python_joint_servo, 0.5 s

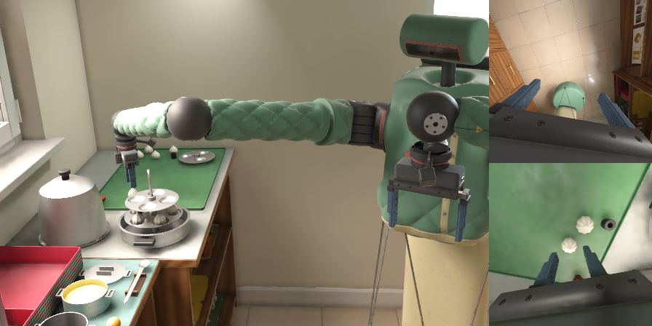R joints 104 27 99 94 -101 -74 -84, 333 -964 67, 0 0 -100, 57 82 0, 48. L joints 112 43 -91 110 110 -97 69, 686 132 323, 0 0 -100, 0 -100 0, 110. Torso joints 528. Base. Camera 1647 388 830, -77 -52 -36, -54 84 -5
right.servo_j([1.820, 0.469, 1.719, 1.646, -1.771, -1.299, -1.461])
right.gripper.move(0.048)
left.servo_j([1.962, 0.743, -1.590, 1.919, 1.921, -1.698, 1.196])
left.gripper.move(0.110)
torso.move(0.528)
base.move(0.000, 0.000, 0.000)

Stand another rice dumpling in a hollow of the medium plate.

right.servo_j([1.787, 0.487, 1.771, 1.636, -1.745, -1.263, -1.459])
right.gripper.move(0.045)
